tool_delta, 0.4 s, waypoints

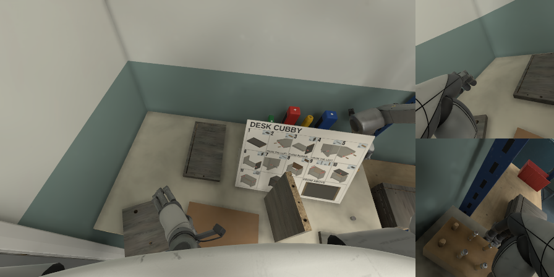R 624 754 433, -20 98 4, 96 21 -19, 71, tips 12 8 134, 25 96 136, 6 95 135, -11 95 131. L -81 644 146, 7 97 25, 65 14 -75, 104, tips 6 39 115, 25 -142 111, 7 -143 113, -11 -144 108. Base. Head -5 56. Camera 1587, 0 83 56, 100 0 0

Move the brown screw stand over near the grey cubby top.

R500500500500500500489t501506500i500494500m500492500r500492500 L500500500t500500500r500500500 B500500500
